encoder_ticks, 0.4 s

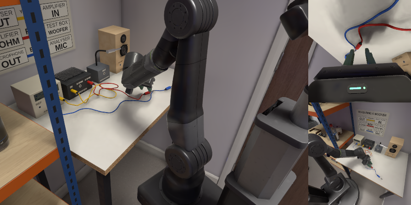R joints -2 18 114 -51 44 103, 469 -151 42, 26 -54 -80, 90 43 0, 33. Torso joints 307. Camera -209 439 573, 59 -57 -56, -66 -75 7
2030,2249,3349,1464,2552,3217,33,307

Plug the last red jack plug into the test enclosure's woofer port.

2021,2303,3297,1500,2645,3332,25,307
